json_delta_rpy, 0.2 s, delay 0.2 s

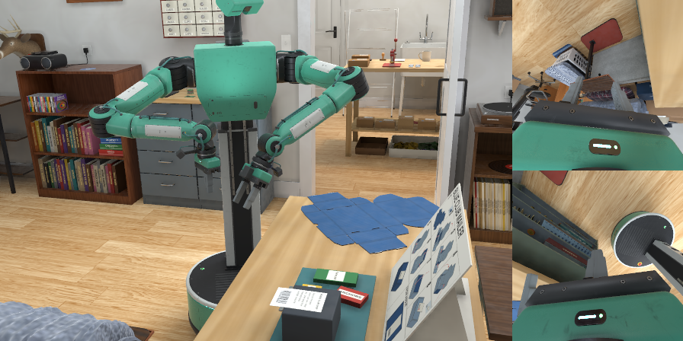R 502 -128 912, 0 1 -100, -89 -45 0, 0. L 650 -21 915, 27 -50 -82, 89 46 1, 56. Base. Camera 2234 -75 1563, -94 6 -32, 8 100 -4

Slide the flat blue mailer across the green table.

{"right": {"grip": 0.01}, "base": {"forward": 25.9, "left": -52.6, "turn_left": 7.6}}
